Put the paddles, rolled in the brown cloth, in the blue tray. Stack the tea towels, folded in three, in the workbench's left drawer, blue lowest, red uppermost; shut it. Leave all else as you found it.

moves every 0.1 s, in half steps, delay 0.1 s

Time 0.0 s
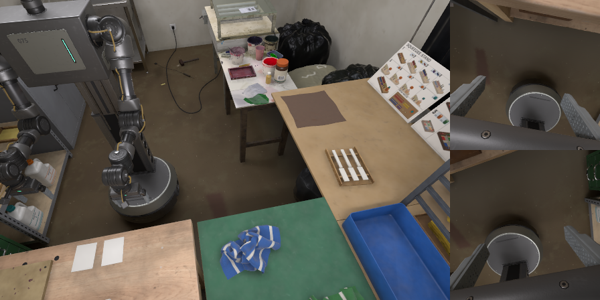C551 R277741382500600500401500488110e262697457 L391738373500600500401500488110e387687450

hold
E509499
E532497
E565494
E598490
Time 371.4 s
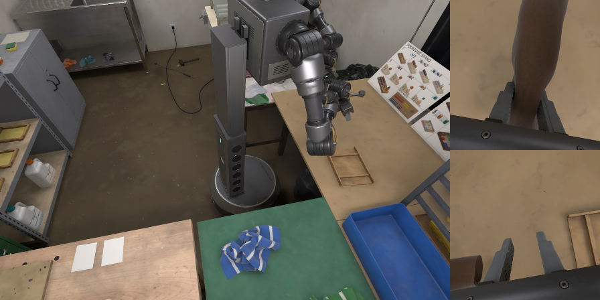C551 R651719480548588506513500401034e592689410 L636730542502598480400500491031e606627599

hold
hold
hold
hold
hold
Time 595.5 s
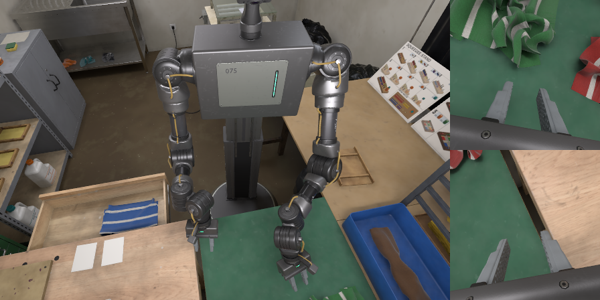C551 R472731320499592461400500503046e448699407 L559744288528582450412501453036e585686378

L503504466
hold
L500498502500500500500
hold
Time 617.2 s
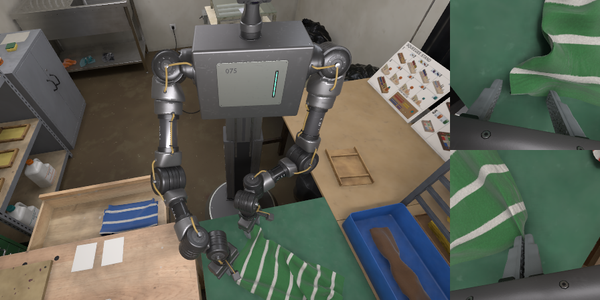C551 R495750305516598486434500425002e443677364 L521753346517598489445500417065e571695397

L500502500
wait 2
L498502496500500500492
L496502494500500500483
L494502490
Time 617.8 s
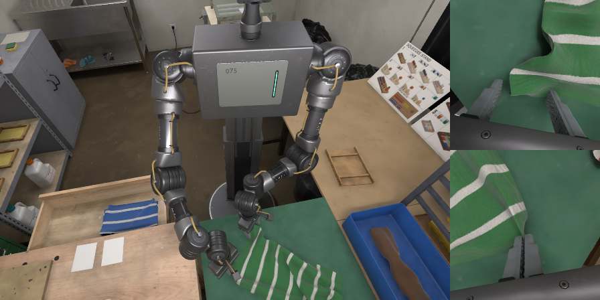C551 R495750305516598486434500425002e443677364 L521754346517598489445500417064e571695398

L492502490500500500485
L492502490
L494502492500500500490
L494502490
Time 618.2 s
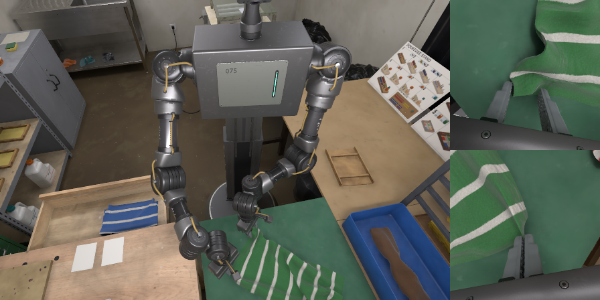C551 R495750305516598486434500425002e443677364 L520753345517598489445500417037e569695397

L494502492500500500491
L494502490
L494502492500500500492
L494502490
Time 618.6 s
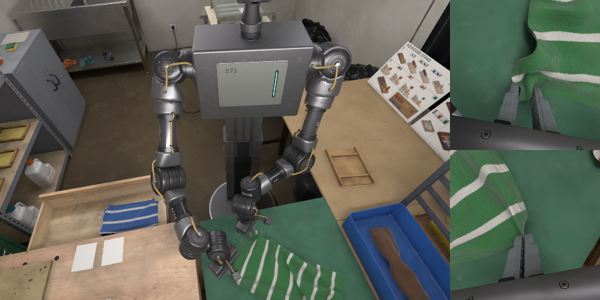C551 R495750305516598486434500425002e443677364 L519753343517598489445500417019e567694396

L494502492
L496502494
L498502496
L498502498500500500493e506502504
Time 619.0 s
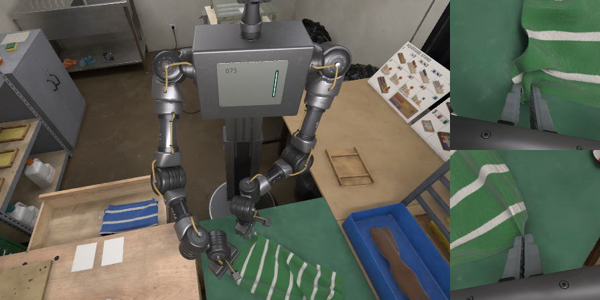C551 R495750305516598486434500425002e443677364 L518753341517598489445501417014e565694395

L498502496500500500493
L498502494500500500495
hold
L498502496
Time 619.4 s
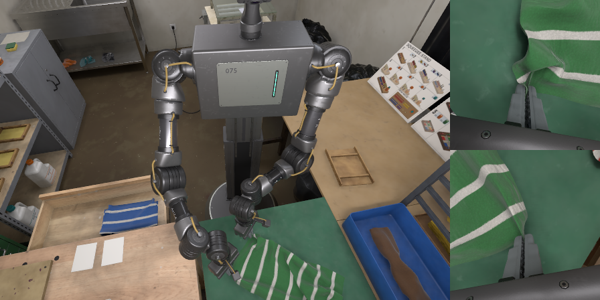C551 R495750305516598486434500425002e443677364 L517753341517598490445501417003e566694395

hold
hold
Re504506506
Re516518518
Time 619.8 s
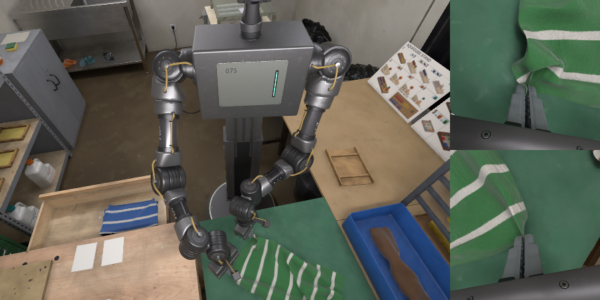C551 R495750305516598486434500425002e443677364 L517753340517598490445501417003e565694395

Re524528528
R500500498e527530534
Re529528537
Re529526535
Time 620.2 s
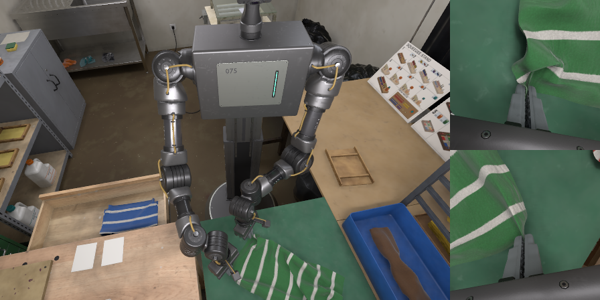C551 R495750305517598486434501425002e450683371 L517753340517598490445501417003e565694395

Re529524537
Re531522537
R500500500e529520535
Re527518530
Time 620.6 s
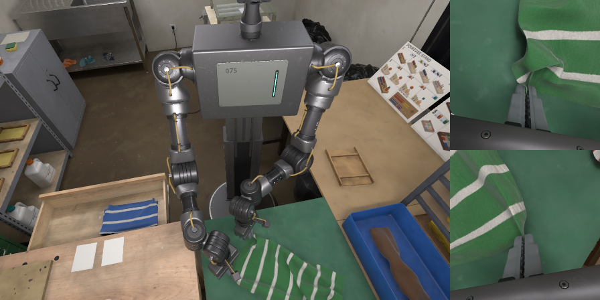C551 R495750305517598486434501425002e457688378 L517753340517598490445501417003e565694395

Re527516530
Re526512528
R500496506498504502500e522512528 L508492498498506500500
R502484518500510502500e517516534 L528474498498520500500
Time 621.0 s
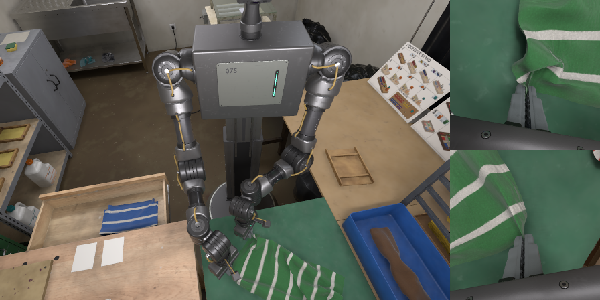C551 R495750305516598486433500426002e462691384 L518753340517598489443500418003e566694395

R504474526500514500500 L546460499498532498500
R505472530500516500500 L552456499500534498500
R508472528498518500500 L550456497498532498500
R512468522496522498500 L542460491496530496500
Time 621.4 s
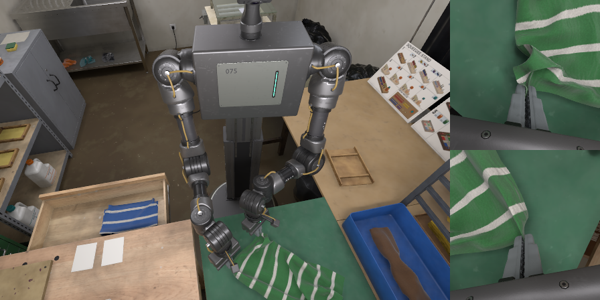C551 R496744310515598484426500433002e465693390 L527745340514598484427500431003e577695395

R516464518494526496500 L538462485494528496500
R518466518494526498500 L538464483494526496500
R518464518494526498500 L540464485494526496500
R518464518494526496500 L538464485494526496500
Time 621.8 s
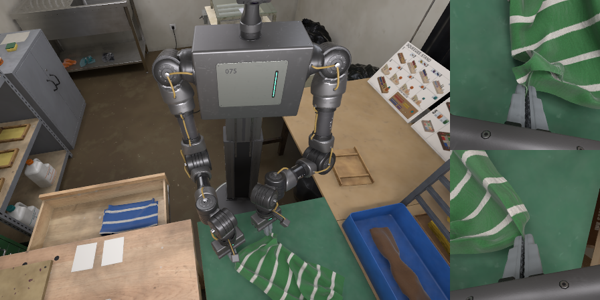C551 R499737315513596477415499448002e466696397 L535737337513596477414499448003e587695395

R518464516494526496500 L538464485494526496500
R516466518496526498500 L536464485494526496500
R516464518494526498500 L536464483494526496500
R518464518494526496500 L536464483494526498500
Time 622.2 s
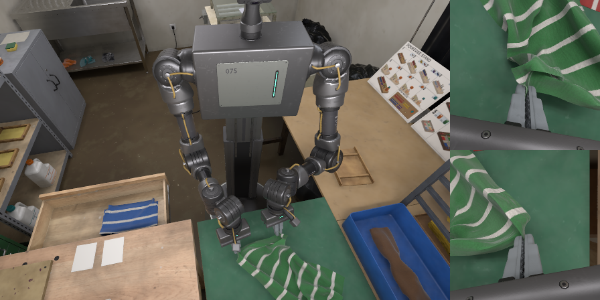C551 R503728319509595469405499469002e462697400 L544727333510595469405500469003e596695397

R514460514492522496500 L532460485492522498500
R512450508486516496500 L522452484486516496500
R510444502480512498500 L516444482480512496500
R508442498480512498500 L512440482478512498500
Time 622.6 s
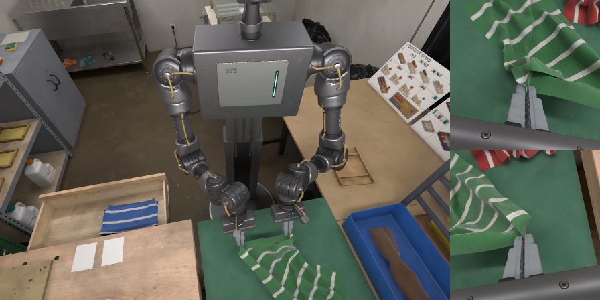C551 R506717321507591459402499482002e455697397 L550717329507591459402500482003e603693397

R506442498480510498500 L512440482478512498500
R506442498480510498500 L512442484480510498500
R508440500478510498500 L512442484480510498500
R508440500478512498500 L512442484480510498500
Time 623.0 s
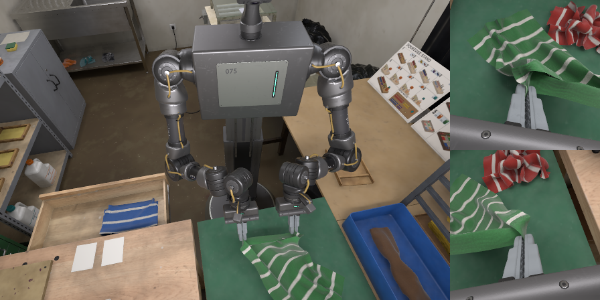C551 R508704321505583444401499490002e446693387 L552704326504583444400499490003e612689392

R506440500480512498500 L512440484480510498500e540470475
R506440498480510498500 L512440484478510498500e540468475
R504452498484508500500 L512452488482508498500e530476483
R500474498 L508476494492504498500e514488492
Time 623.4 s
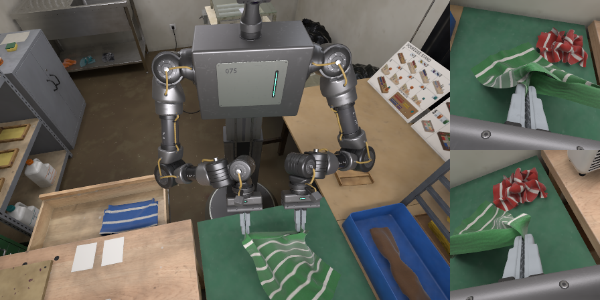C551 R510693322502574433400500497002e442688378 L554693323501574433400499497003e618684388

R498494500498502500500
hold
hold
hold
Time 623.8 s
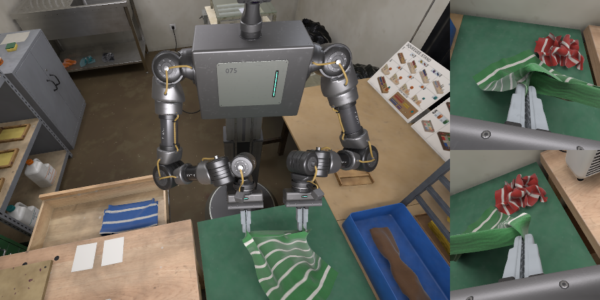C551 R510691322502573432400501498002e442686375 L555691322501573432400500499003e620682387

hold
hold
hold
hold
hold
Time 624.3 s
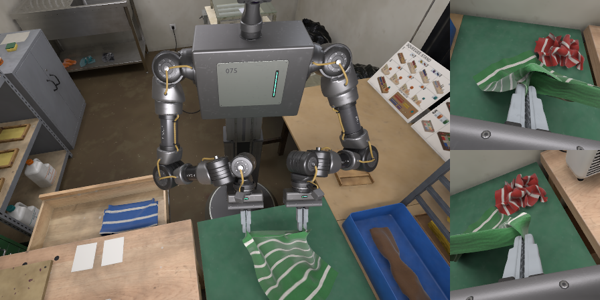C551 R510691322502573432400501498002e442686376 L555691322501573432400500499003e620682387

hold
hold
R498470490494502502500 L502472492494500500500
R500442482486502502500 L502442484486500500500
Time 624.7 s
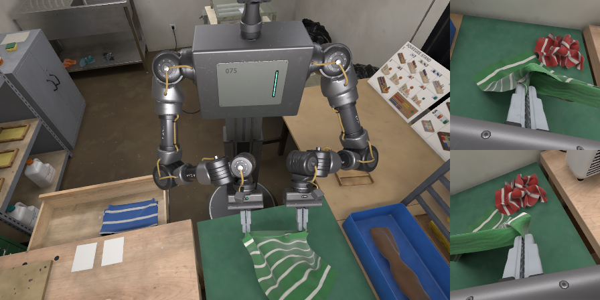C551 R510689321502572430400501498002e442685374 L555689322501572430400500499003e620682386

R500430480484500502500 L504432482484498500500
R500430480484500502500 L502432482484498500500
R500430480482500502500 L502430482484500498500
R500430482482502502500 L502432482484500498500
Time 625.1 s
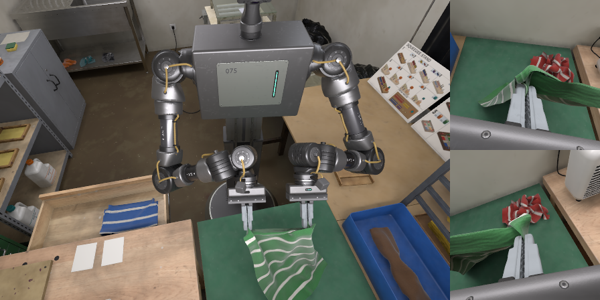C551 R511674317502563422400500498002e444679367 L555674318501563422400500499003e620677378

R502430482484502500500 L502432482482498500500
R500430480484500500500 L498430482482498500500
R482430476482500500500 L482430476484500500500e481468452
R463430469482500500500 L465430469484500500500
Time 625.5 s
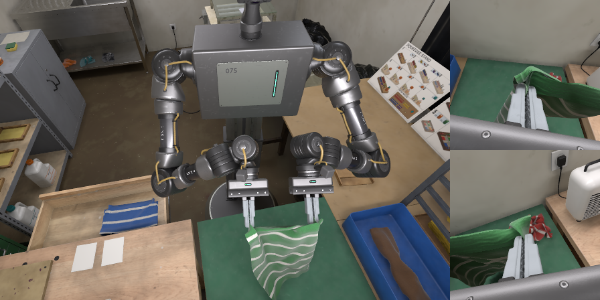C551 R511661314502554416400500498002e446675361 L555661315502554416400500498003e620672373

R453430465482500500500 L455430465482500500500
R451432465482502500500 L453430465482500500500
R455430467482502500500 L455430467482500500500
R460436471484500500500 L460436471484500500500
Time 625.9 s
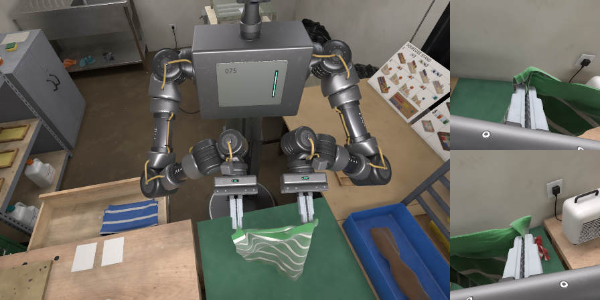C551 R501646306502542409400500498002e439669356 L545646307502542409400500498003e612665360

R476458482488500500500 L476460482490500500500
R492486494 L494488494
hold
hold
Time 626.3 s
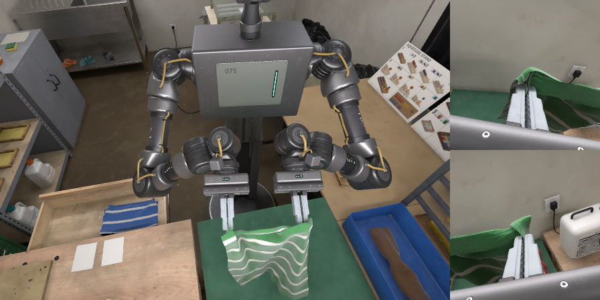C551 R497639303502536407400500498002e435665354 L541639304502537407400500498003e606659354

L502500502
hold
hold
hold
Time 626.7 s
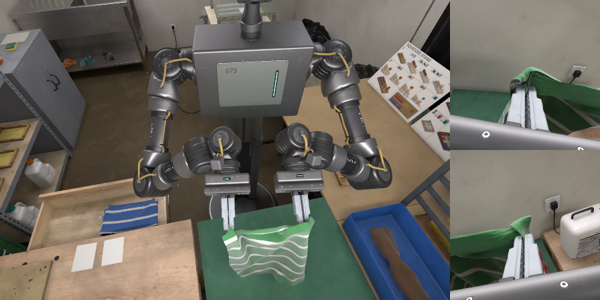C551 R497639303502536407400500498002e435665354 L541639304502537407400500498003e606659354

hold
hold
hold
hold
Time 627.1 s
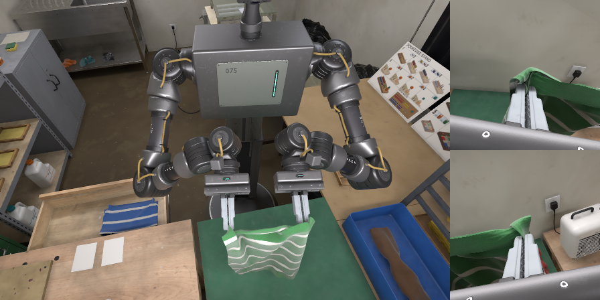C551 R497639303502536407400500498002e435665354 L541639304502537407400500498003e606659354

hold
hold
hold
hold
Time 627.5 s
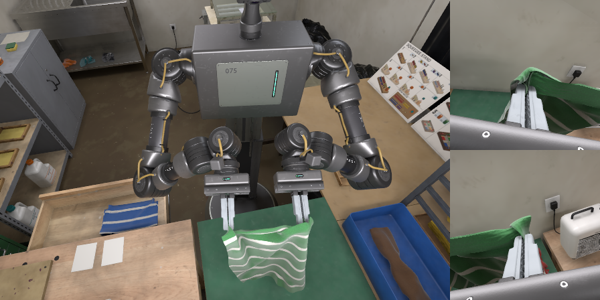C551 R497639303502536407400500498002e435665354 L541639304502537407400500498003e606659354

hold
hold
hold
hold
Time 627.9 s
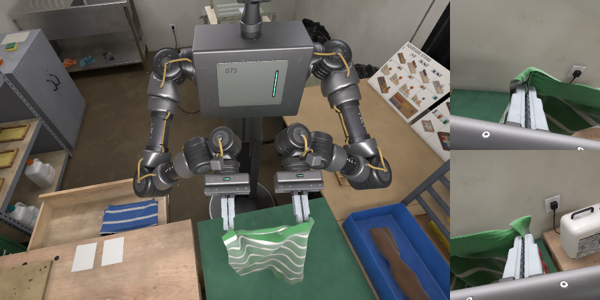C551 R497639303502536407400500498002e435665354 L541639304502537407400500498003e606659354

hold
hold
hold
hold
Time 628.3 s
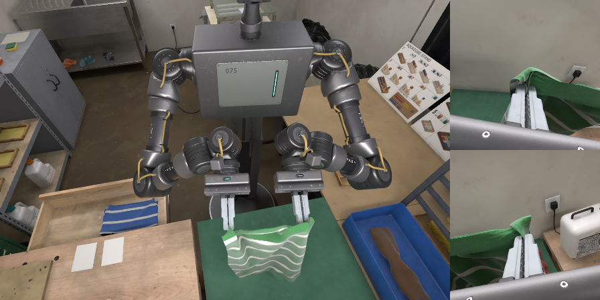C551 R497639303502536407400500498002e435665354 L541639304502537407400500498003e606659354

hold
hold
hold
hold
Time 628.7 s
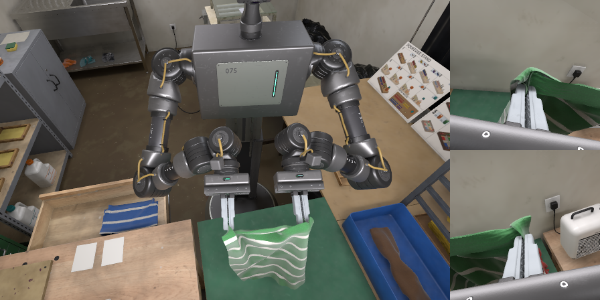C551 R497639303502536407400500498002e435665354 L541639304502537407400500498003e606659354

R494500500 L506500500
R490500500 L510500500
hold
R492500500
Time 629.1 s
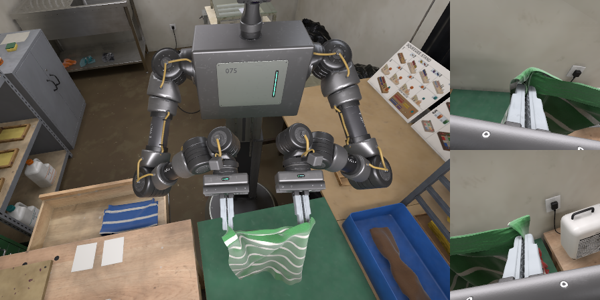C551 R496639303503536407400501497002e434666355 L542639304501537407400500499003e607659354

hold
hold
hold
hold
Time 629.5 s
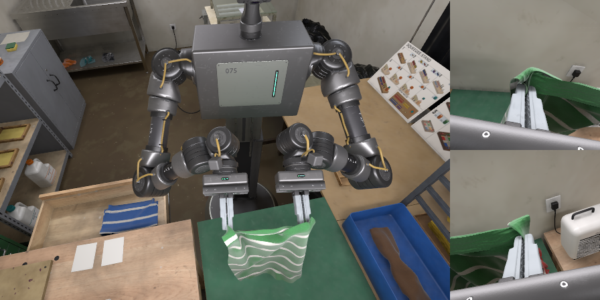C551 R496639303503536407400501497002e434666355 L542639304501537407400500499003e607659355

hold
hold
hold
hold
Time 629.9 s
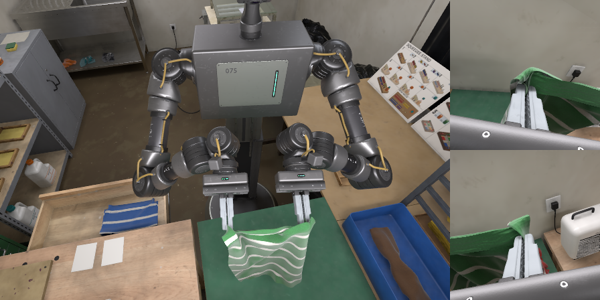C551 R496639303503536407400501497002e434666355 L542639304501537407400500499003e607659355

hold
hold
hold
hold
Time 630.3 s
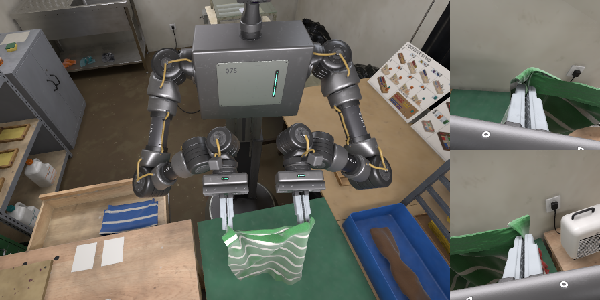C551 R496639303503536407400501497002e434666355 L542639304501537407400500499003e607659355

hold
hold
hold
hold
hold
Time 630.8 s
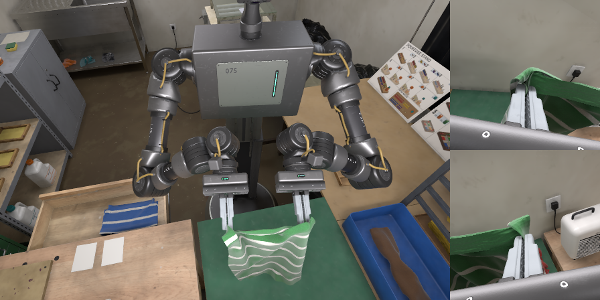C551 R496639303503536407400501497002e434666355 L542639304501537407400500499003e607659355

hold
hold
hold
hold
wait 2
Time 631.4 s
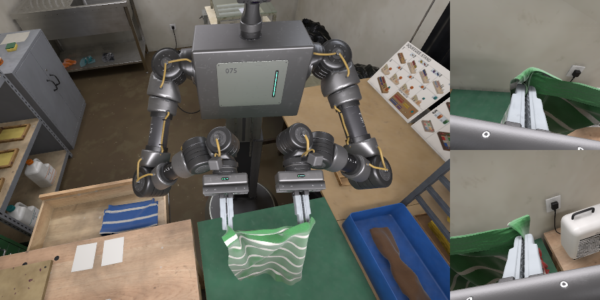C551 R496639303503536407400501497002e434666355 L542639304501537407400500499003e607659355

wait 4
R500534504508504502500 L510532502506498500500
R508566506516504502500 L516566506514498500500
R512580508518502502500 L518578508518498498500
R512578508520502500500 L518578510520498498500
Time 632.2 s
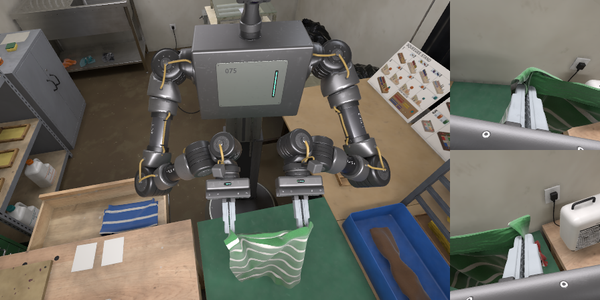C551 R498648304502543410400500498002e434668357 L543648305501543410400500499003e609663358

R512580510520502500500 L516580510520498500500
R512582510520502500500 L514580510518498500500
R514580510520502500500 L514580510518500498500
R516578510518500500500 L514580508520500498500e509534540
